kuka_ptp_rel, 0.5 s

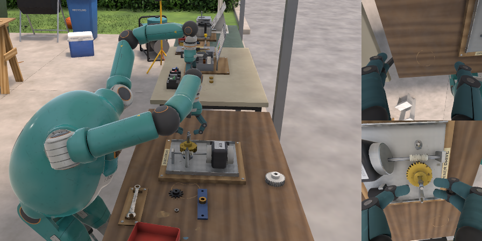R joints 136 17 -72 75 108 -98 -99, 408 157 131, -7 -2 -100, -99 -14 7, 41, tips 0 -30 129, 12 28 130, -12 28 131. L joints 72 134 -33 100 -53 99 -85, 349 499 237, 0 0 -100, 0 -100 0, 126, tips 0 75 145, 12 -74 147, -12 -74 147. Torso joints 353. Base. Camera 651 -1141 829, -19 88 -44, 98 21 0

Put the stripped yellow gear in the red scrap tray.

R: PTP_REL {A1 -0.89, A2 -0.19, A3 -0.40, A4 0.69, A5 -0.73, A6 0.75, A7 0.39}
R: GRIP(40.5)
L: PTP_REL {A1 0.05, A2 0.04, A3 -0.07, A4 0.01, A5 0.01, A6 -0.02, A7 -0.04}
